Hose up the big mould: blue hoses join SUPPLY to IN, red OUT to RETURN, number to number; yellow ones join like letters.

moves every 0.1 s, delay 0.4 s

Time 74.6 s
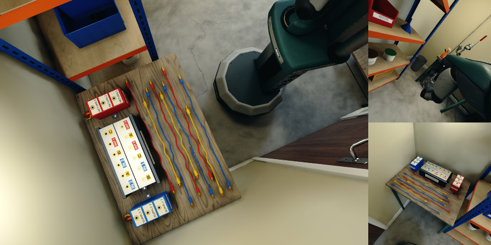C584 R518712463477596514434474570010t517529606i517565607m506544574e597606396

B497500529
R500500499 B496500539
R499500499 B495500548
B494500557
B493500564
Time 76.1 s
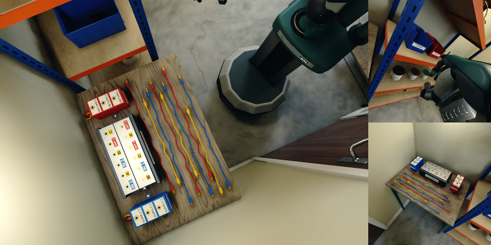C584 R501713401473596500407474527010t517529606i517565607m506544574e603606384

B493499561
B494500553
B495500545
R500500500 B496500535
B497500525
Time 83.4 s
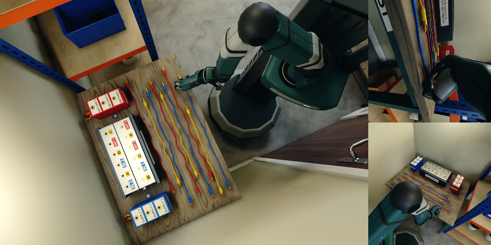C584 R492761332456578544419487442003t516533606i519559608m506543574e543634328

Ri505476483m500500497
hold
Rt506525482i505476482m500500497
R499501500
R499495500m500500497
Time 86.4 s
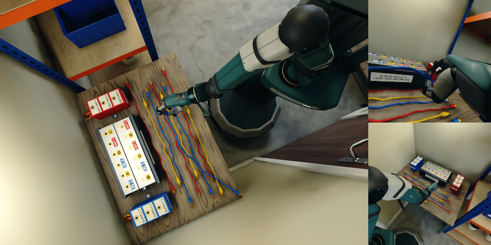C584 R477726284456579457410459517001t517535605i522557608m506545562e562618316

R493495477481503497500
R493495476481503497500
R492495476481502496500
R492495475481502496500
R492494476481502496500
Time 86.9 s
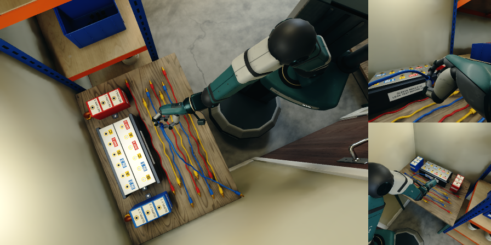C584 R473724271456562435410473534001t517535605i522557608m506545562e558622310

R490495475481502495500
R478497472484501496500
R466499469489501497500
R456501470494500498500t504512494i499487491
R452503473t504514492i499485489
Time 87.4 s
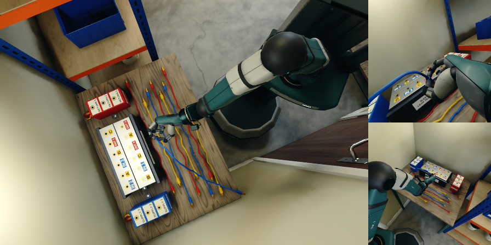C584 R469721257457540419411493544001t517535605i522557608m506545562e555626305

R450504474t505517490i501483487
R450504475500500500500t505520488i503480485
R456505479t505522486i503479483
R463507483t505524484i506477482
R473509488i506477482
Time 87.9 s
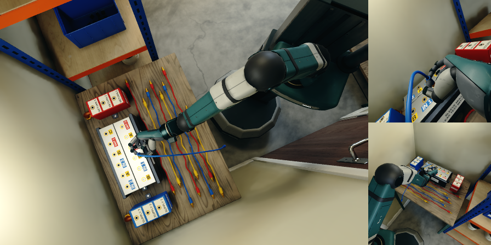C584 R451720243458529414411504545001t517535605i520557608m506545562e547637298

R481509493t504524484
R490505498
hold
R499500501501500500500
hold
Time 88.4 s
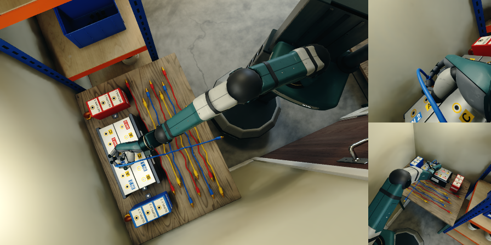C584 R430724231459529414410504544001t519535605i518557608m506545562e538653294

hold
hold
hold
hold
hold
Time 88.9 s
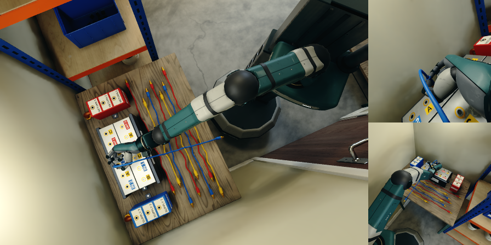C584 R428725231459529414410504544001t519535605i518557608m506545562e537656293

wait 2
R501503500501500503500
R501506501502499506500
R500508501502499507500
R500506501502499506500
R500506500
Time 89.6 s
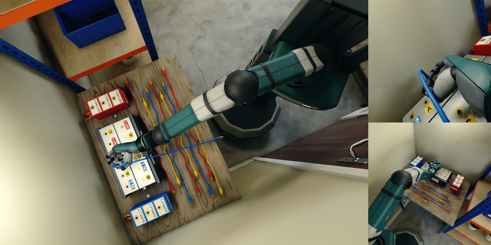C584 R428725231459530414410504544001t519535605i518557608m506545562e537656293

R500504500t502523484i506477481
R498503499
R496502498
R495502497
R495502497
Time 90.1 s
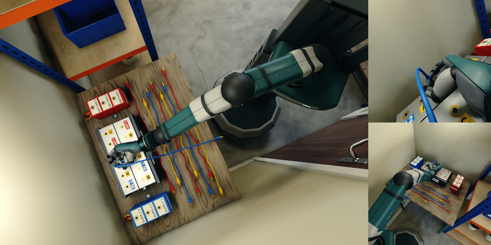C584 R428729231457528414410493543001t519535605i518557608m506545562e536659293

R496502498
R497501499
R500501501
R501502502
R502504502
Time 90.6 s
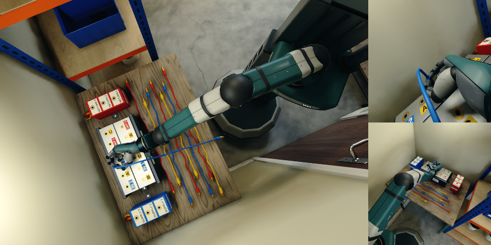C584 R426729230457528414410494543001t519535605i518557608m506545562e535662292

R503505502500500500500
R503505502
R502504501
hold
hold
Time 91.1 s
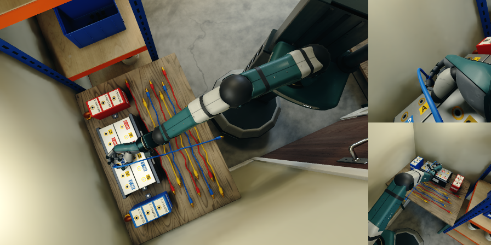C584 R426730230457528414410493543001t519535605i518557608m506545562e535662292

hold
hold
Rt501523486
R501501500t500511494i503488492
R501500501t500499500i500499500
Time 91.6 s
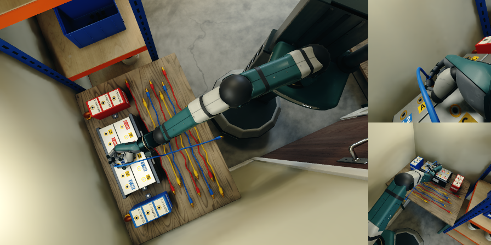C584 R427731231457528414410493543001t519535605i518557608m506545562e535662292

Rt501497500i500502500
Rt501496500i500504500
R500498500500500499500t500494501i499506499m500499503
R500494500501500498500t499495501i499506499m500498507
R500492501501500497500t499498501i500503500m500498508
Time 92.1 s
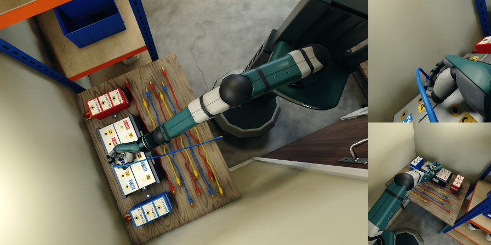C584 R427730231457528414410493543001t518535606i518558608m506545562e535662292

R500494501501500497500t499501500i500501500m500499507
R500496500m500501505
Rm500501504
hold
hold
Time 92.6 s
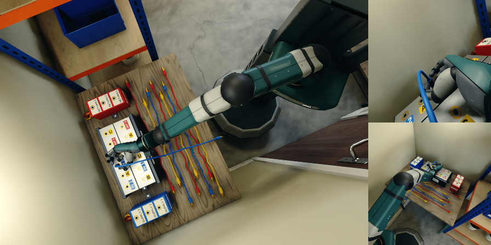C584 R427729231458530415410495543011t518528607i518565607m506543568e535659293

Rt500505500i500495500
R499500500
Rt500504500
Ri501495500
Rt500497500i501495500
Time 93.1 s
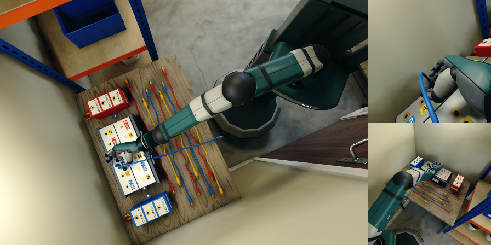C584 R427728231458531415410496543009t518530607i518565608m506544574e536658293

Ri501495500
R500500500i500495500
Ri500495500
Rt500504498i500497498
Rt501514493i502490492m500500498
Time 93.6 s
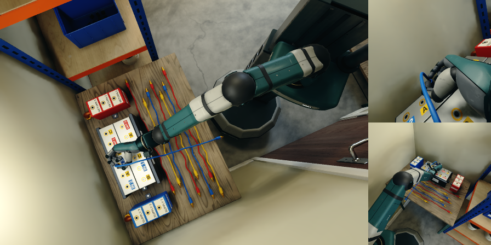C584 R427728231458531415410496543002t518533607i519557608m506544574e536658293

Rt503525486i505481484m500500497
Rt503525485i505480484m500500497
Rt502519489i503483488m500500497
Rt501515492i503486491m500500497
Rt501513494i503487493m500500497
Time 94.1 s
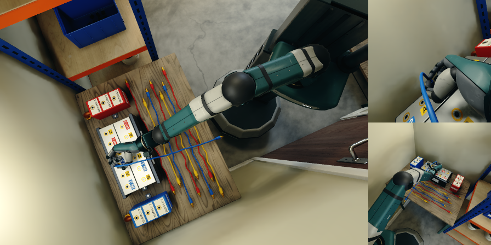C584 R427728231458531415410496543000t518535605i520552606m506544573e536658293

hold
Rt501509495i502492495m500499500
Rt500502499i500501499m500499503
Rt499498500i499507500m500500505
Rt499497501i499508501m500500505
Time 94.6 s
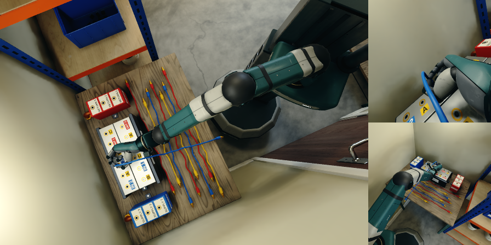C584 R427728231458531415410496543000t518536605i519553607m507544568e536658293

R500500500i499507500m500500502
Rt500498501i500503500m500500502
hold
hold
R500500501i500499500
